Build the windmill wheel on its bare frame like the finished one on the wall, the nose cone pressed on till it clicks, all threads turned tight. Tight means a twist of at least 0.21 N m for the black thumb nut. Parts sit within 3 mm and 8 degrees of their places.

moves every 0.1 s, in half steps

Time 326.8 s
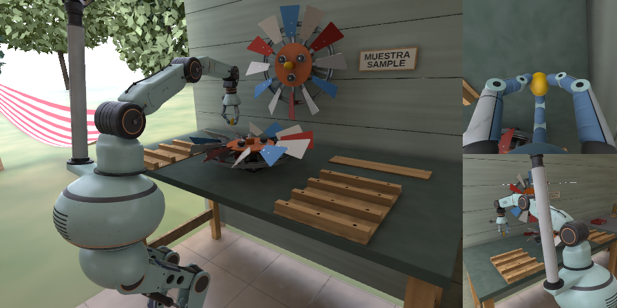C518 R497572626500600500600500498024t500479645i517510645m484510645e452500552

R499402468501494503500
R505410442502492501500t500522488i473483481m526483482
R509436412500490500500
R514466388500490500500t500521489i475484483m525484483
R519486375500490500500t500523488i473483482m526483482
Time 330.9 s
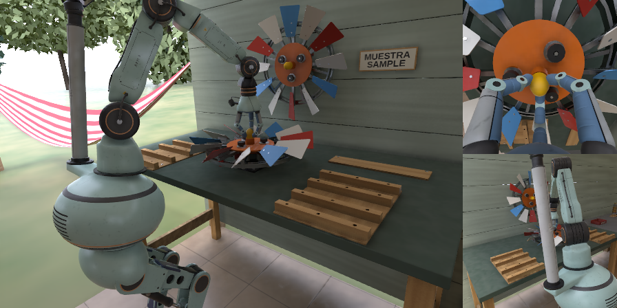C518 R512564520499600503595500531023t500479645i517510645m484509645e444452499

R500524500
R500526500t500529483i466480473m534480472
R500530500
R500522500
R500512500
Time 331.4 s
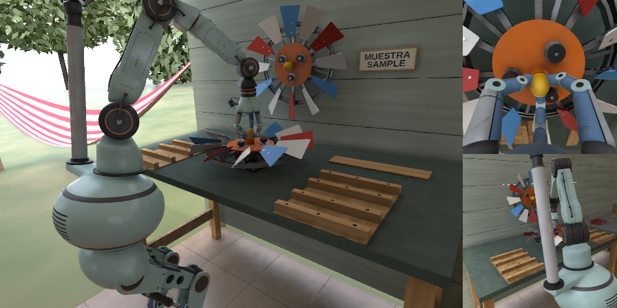C518 R512564520500600504595499531022t500480644i517510645m485510644e444452499

R500504500
R500498500
R500496500
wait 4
R500496500t500515493i480489489m519488489
Rt500501500i499500500m501500500
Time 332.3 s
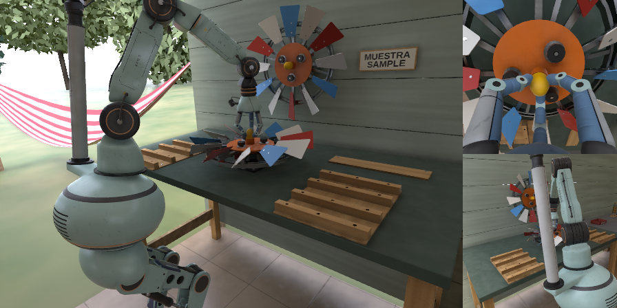C518 R512564520499600503595500531024t500479645i518510645m485510645e444452499

R500496500t500498500i502501500m499501500
R500496500t500496500i503502500m497502500
Rt500494500i505503500m493504500
R500494500t500493500i506504500m491504500
R500476500t500495501i505503501
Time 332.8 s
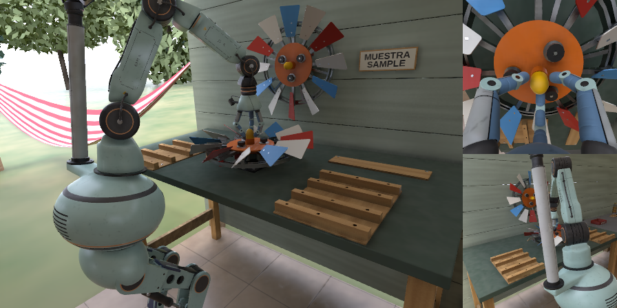C518 R512562520499600503595500531040t500471646i524514646m476514646e443452498

R500452500t500498501m496501501
R496430494
R488418487t500494500i506504500m494503500
R474422471t500487500i511506500m489506500
R461430456
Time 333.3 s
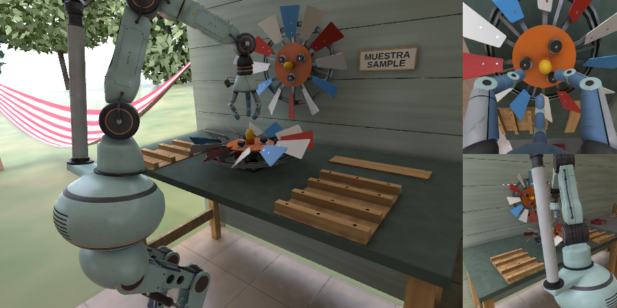C518 R508543515500600504595499531059t500461647i532519647m468519646e433447494

R450442445i507504500
R444450439m497502500
R445456437
R448458438
R455464449
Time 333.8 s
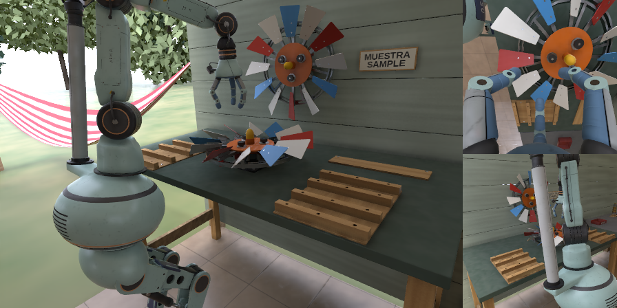C518 R494530499500600504595499531069t500457646i537521647m463521646e413442489

R466476464
R484488481
hold
hold
hold
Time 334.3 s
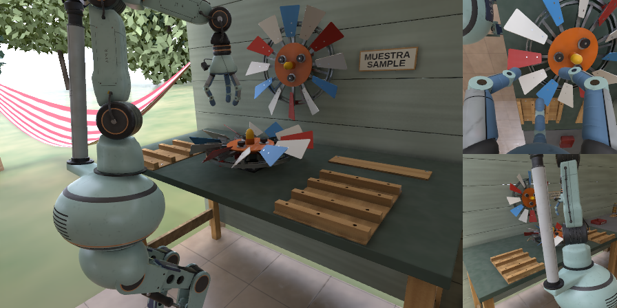C518 R490527496499600504595500531069t500457646i537521647m463521646e407442489

R500500500
hold
hold
hold
hold
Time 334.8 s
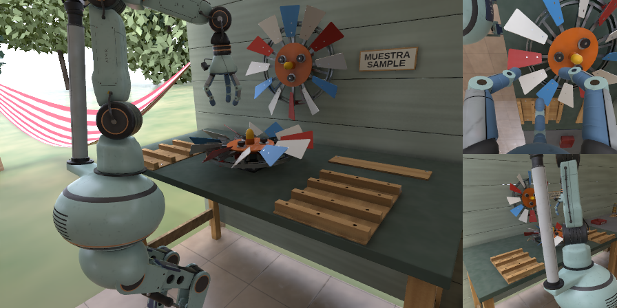C518 R490527496499600503595500531069t500457646i537521647m463521646e408442489

hold
hold
hold
hold
hold
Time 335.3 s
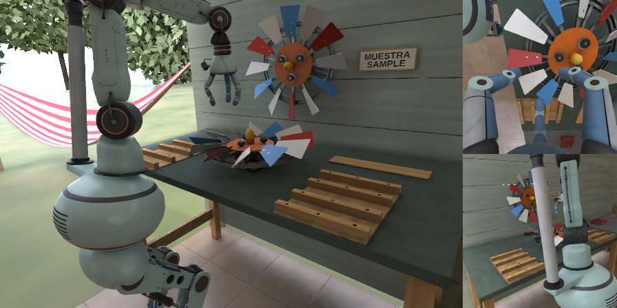C518 R490527496499600503595500531069t500457646i537521647m463521646e408442489

done
